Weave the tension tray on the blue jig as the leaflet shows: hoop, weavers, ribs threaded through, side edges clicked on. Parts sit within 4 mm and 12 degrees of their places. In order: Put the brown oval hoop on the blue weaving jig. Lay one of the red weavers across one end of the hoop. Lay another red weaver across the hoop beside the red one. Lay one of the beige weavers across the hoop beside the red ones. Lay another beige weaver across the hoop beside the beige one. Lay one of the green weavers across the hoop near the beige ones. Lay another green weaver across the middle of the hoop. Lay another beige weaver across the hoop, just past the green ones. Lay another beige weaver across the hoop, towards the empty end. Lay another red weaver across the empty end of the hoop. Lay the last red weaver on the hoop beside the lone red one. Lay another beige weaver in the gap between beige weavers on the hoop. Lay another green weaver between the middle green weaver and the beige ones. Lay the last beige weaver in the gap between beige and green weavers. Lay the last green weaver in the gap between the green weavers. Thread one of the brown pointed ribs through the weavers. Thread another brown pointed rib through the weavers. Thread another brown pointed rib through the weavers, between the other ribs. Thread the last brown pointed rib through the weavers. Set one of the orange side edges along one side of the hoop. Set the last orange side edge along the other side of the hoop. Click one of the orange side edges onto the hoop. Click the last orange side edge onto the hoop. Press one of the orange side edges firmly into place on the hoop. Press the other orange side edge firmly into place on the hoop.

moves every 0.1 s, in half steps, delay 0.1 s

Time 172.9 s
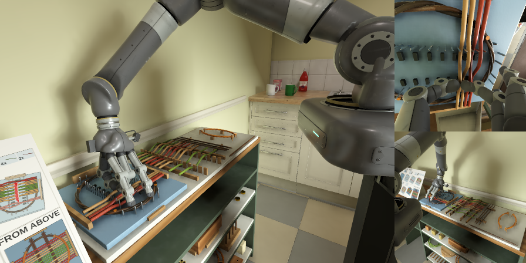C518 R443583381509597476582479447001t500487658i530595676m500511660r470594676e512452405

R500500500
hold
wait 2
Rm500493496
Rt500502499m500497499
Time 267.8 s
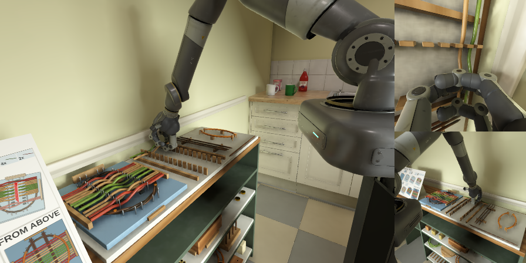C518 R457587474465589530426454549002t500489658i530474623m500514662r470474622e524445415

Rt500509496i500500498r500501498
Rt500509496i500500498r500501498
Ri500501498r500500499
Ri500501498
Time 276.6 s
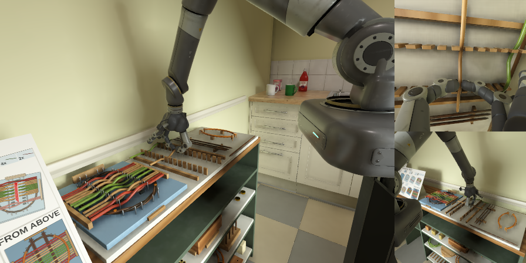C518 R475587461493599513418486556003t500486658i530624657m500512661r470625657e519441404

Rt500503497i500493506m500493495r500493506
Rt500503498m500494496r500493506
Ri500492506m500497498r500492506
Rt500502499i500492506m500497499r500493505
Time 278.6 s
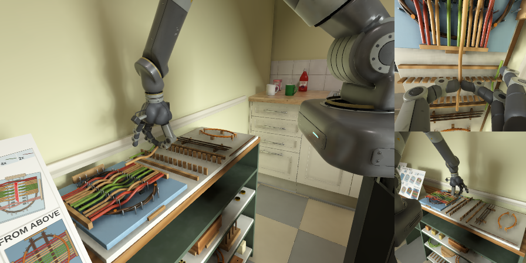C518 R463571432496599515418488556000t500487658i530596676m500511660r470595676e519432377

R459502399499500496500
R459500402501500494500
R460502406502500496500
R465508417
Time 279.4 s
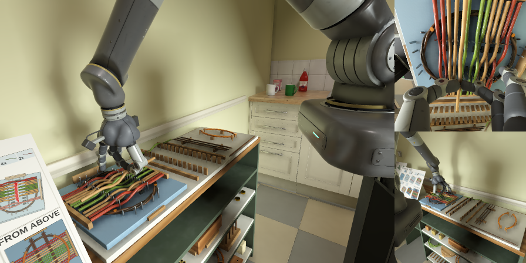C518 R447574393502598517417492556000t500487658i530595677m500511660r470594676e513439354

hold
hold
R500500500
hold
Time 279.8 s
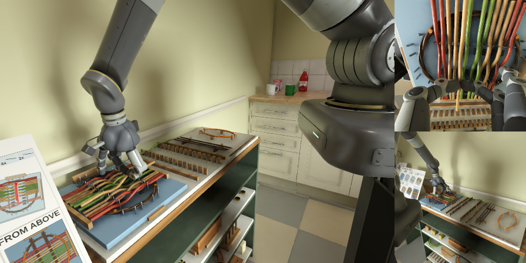C518 R447577393502599517417492556000t500487658i530595677m500511660r470594676e512440354

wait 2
Ri500506497r500506497
hold
Ri500506497r500506497
Ri500506497r500506497
Ri500506497r500506497
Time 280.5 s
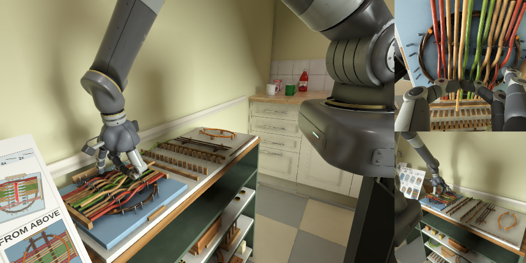C518 R447577393502599517417492556000t500487658i530600674m500511660r470600674e512440354

Ri500506497r500506497
Ri500506496r500506496
Ri500506496r500506496
hold
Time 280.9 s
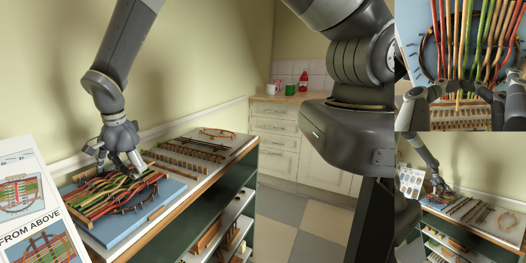C518 R447577393502599517417492556000t500487658i530607670m500511660r470607670e512440354

hold
R500510500502500499500
R500520500505498497500
R498522497505498497500
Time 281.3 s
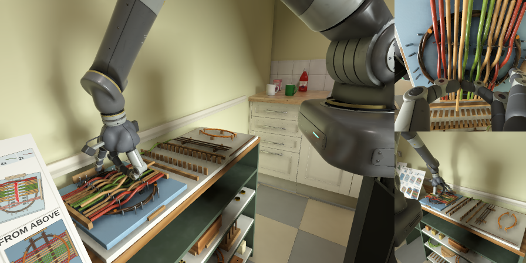C518 R447578393502598517417492556000t500487658i530611668m500511660r470611667e512441354

R497516495504500499500
R497508492
R496502491
hold
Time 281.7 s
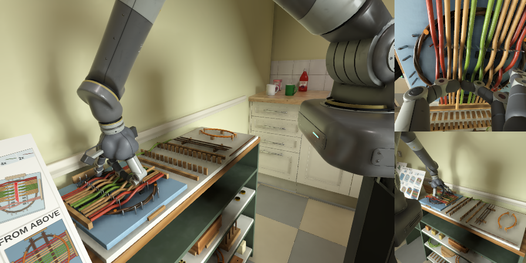C518 R447581392503598520417491555000t500487658i530611668m500511660r470611667e510444351

hold
hold
Rt500503499i500503498m500496498r500503498
Rt500501500i500501500m500499500r500501500
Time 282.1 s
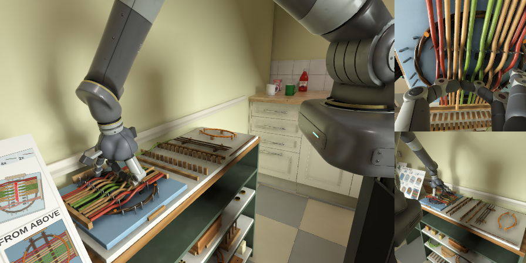C518 R446581391503598520417491555000t500487658i530611667m500511660r470611667e510444351

Rt500499500i500499500m500501500r500499500
Rt500497500m500503500r500498501
hold
hold
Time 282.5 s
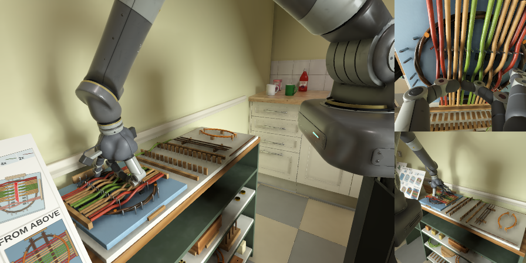C518 R446581391503598520417491555002t500486658i530611667m500512660r470610667e510444351

hold
hold
hold
hold
R500496500
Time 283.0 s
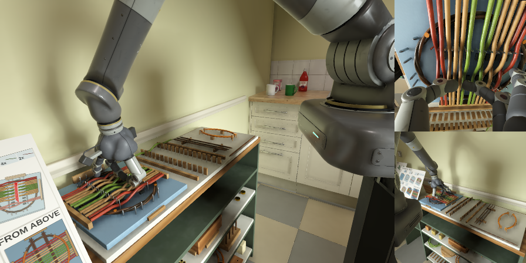C518 R446581391503598520417491555006t500484658i530611667m500514660r470611667e510444350

R500488500
R500476500i500504498r500504498
R500466500i500508495r500509494
R500464500i500510493r500510493
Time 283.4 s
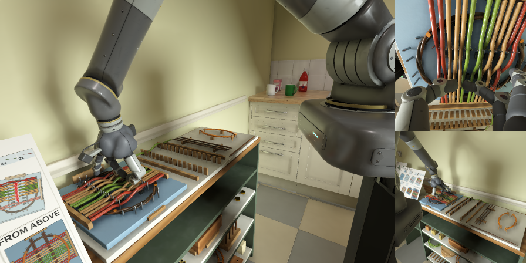C518 R446579391503598520417491555006t500484658i530612666m500514660r470612667e511443350

R501470502i500507494r500508493
R500478500i500505496r500505495
Ri500504496r500503497
Rr500503498
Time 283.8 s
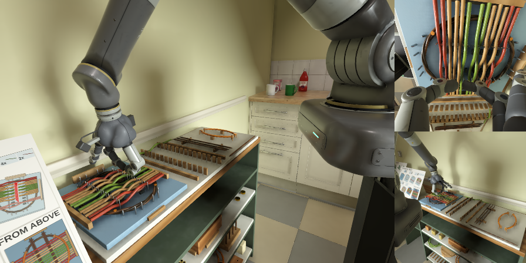C518 R446572391503598520417491555006t500484658i530621660m500514660r470622659e514439350

Ri500502498
hold
Ri500490508r500492507
Ri500483513r500485512
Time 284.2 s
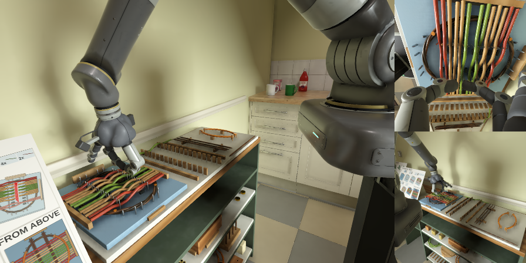C518 R446572391503598521417491555006t500484658i530625657m500514660r470625657e514439350

Ri500483513r500485511
Ri500482511r500484511
Ri500481510r500481511
Ri500481509r500481510
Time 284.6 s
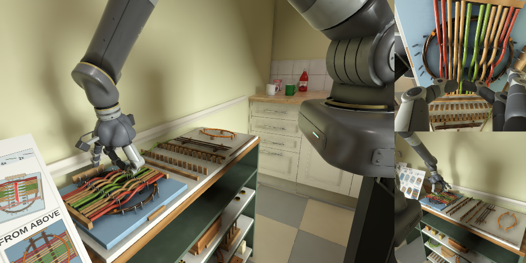C518 R446572391503598520417491555006t500484658i530606671m500514660r470609669e514439350

Ri500480508r500480509
Ri500480507r500480508
Ri500480506r500480506
Ri500479505r500479505
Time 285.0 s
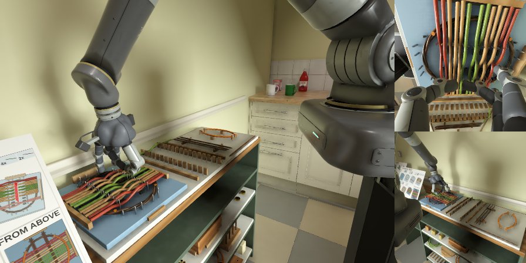C518 R446572391503598520417491555006t500484658i530581682m500514660r470585681e514439350

Ri500479503r500479504
Ri500479502r500479503
Ri500479501r500479502
R502498506i500479500r500479500
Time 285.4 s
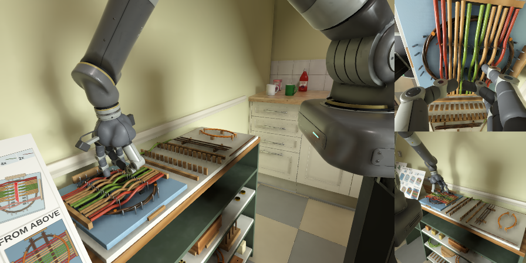C518 R446572391503598520417491555007t500484660i530559687m500514660r470562687e514439350

R506498518500500503500i500479499r500479499
R510498535502498506500i500480497r500479498
R516498550504498509500i500480496r500480497
R522498561504498512500i500480495r500480496
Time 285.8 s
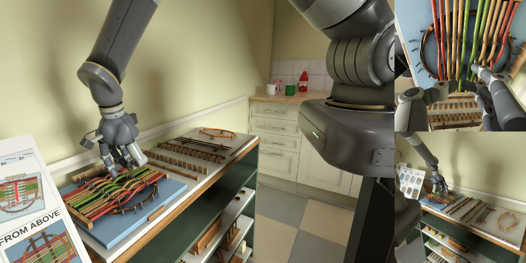C518 R447572394502598521417490555006t500484658i530533687m500514660r470536687e514438352

R523498567505498514500i500481494r500480495
R523498570505498514500i500481493r500481494
R522498568504498512500i500482492r500481493
R522498568504498512500i500482491r500483492
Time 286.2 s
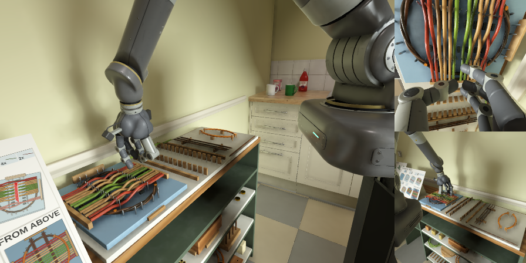C518 R452571409491597524418479553006t500484658i530506679m500514660r470508682e517433359

R523498570505498514500i500486492r500487493
R525498569505498514500i500490493r500491494
R523498567505500514500i500494494r500494495
R522498568505500514500i500496495r500495495
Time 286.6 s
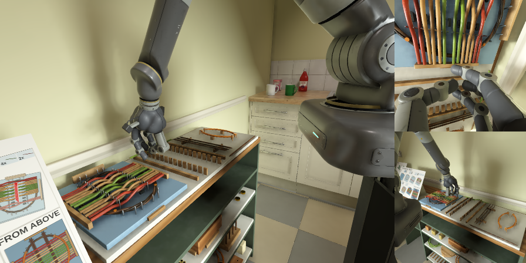C518 R457571425481594527419470551006t500484658i530488669m500514660r470491673e520429369

R522498568505498514500i500496495r500496495
R523498567504498512500i500496495r500496495
R522498568504500512500i500497495r500496495
R522498568505500514500i500497495r500497495
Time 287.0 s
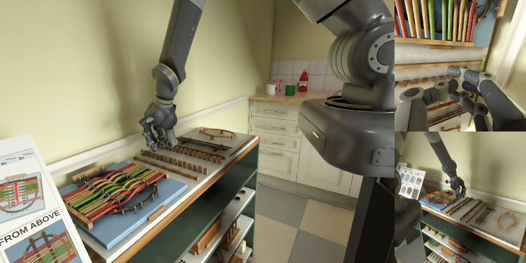C518 R461570440472591530422460549006t500484658i530482663m500514660r470485666e525427382

R523498567505498514500i500498495r500497495
R523498567505498514500i500498495r500497495
R522498565505500514500i500498495r500497495
R519498558504500512500i500498494r500497495
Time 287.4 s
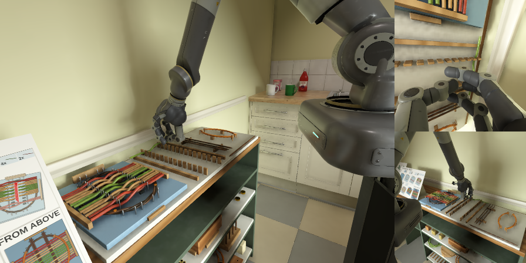C518 R466570455463587533426451547006t500484658i530479656m500514660r470481660e532426397

R515500546503500508500i500498494r500498494
R511500532502500506500i500498494r500498495
Ri500498494r500498494
R501500502i500498494r500498494
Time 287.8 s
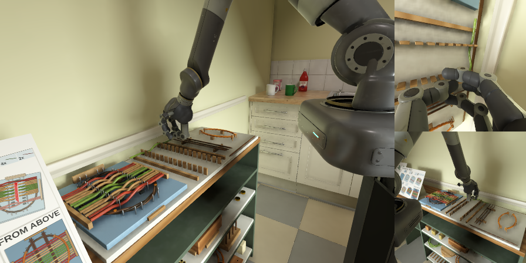C518 R469570465457583535430445545006t500484658i530476648m500514660r470478653e538427408

R500500500i500499494r500498494
Ri500499494r500499494
R497502502i500500498r500499498
R489506508t500498501i500500498r500499498
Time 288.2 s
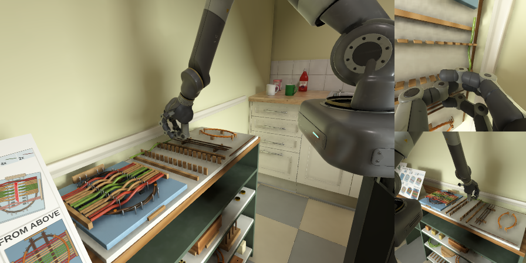C518 R469570466457583535430444545005t500486657i530474641m500514660r470475646e538427409

R479514515i500500498r500499498
R467522523r500500498
R457528529i500500497r500500498
R450532533r500500498
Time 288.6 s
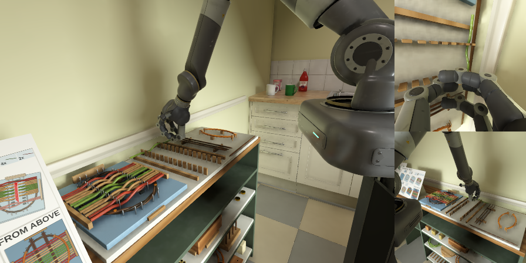C518 R465573469457583535430445545007t500484658i530474638m500514660r470474643e535431411

R453534534i500500497r500500498
R463536527i500500497r500500498
R472536520r500500498
R482532513i500500497r500500498
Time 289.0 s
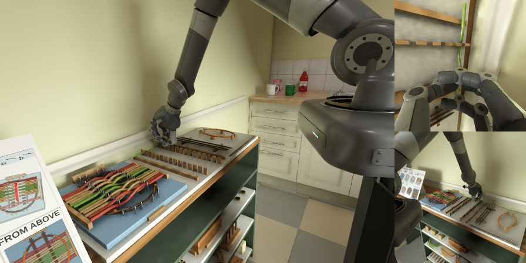C518 R455581476457583535430445546007t500484658i530474634m500514660r470474640e528441416

R489526508r500500497
R495518503i500500497
R499512498i500500497r500500497
Rr500500497
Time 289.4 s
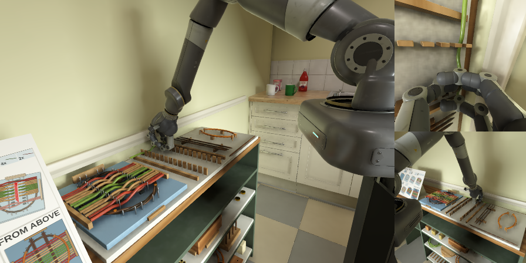C518 R452586478457583535430445545007t500484658i530474632m500514660r470474638e524447418

Ri500500497
R500502500r500500497
Ri500500497r500500497
hold
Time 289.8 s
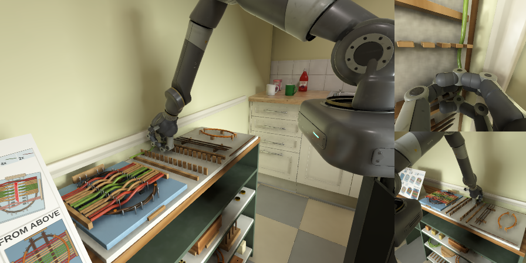C518 R452587478457583535430445545007t500484658i530474628m500515660r470474634e524447418

Ri500500497r500500497
hold
Ri500500497r500500497
Rt500504503m500497501r500500497
Rt500509496i500500498
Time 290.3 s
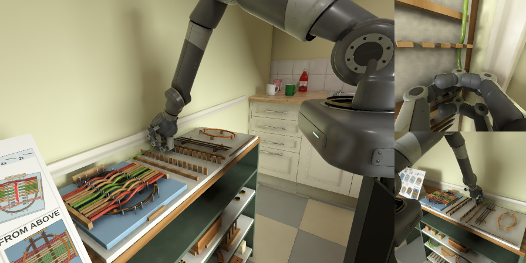C518 R452587478457583535430444545007t500484658i530474624m500515660r470474629e524448418

Rt500509496i500500498m500497501r500500497
Rt500509496i500500498m500494498
Rt500509496i500501498m500494497r500500497
Rt500509496i500501498
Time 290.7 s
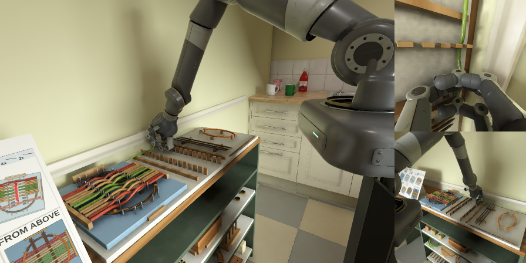C518 R452587478457583535430444545001t500490658i530474621m500514661r470474626e524447418

Rr500500497
Ri500500499
Rt500509495r500500498
Rr500500498
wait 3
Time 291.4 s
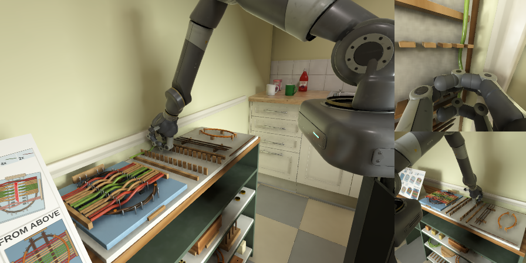C518 R452587478457583535430445546001t500492659i530475620m500516661r470474621e524447418

R497492502
R498482501
R498470501
R502462499
R516470488500498500500
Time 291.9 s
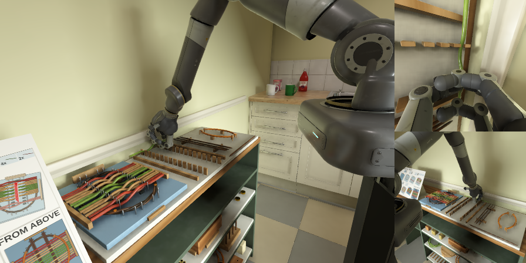C518 R452584478457583535430444545000t500493659i530475620m500516661r470474621e526445417

R530480481
R545490470
R554498462
R560502457
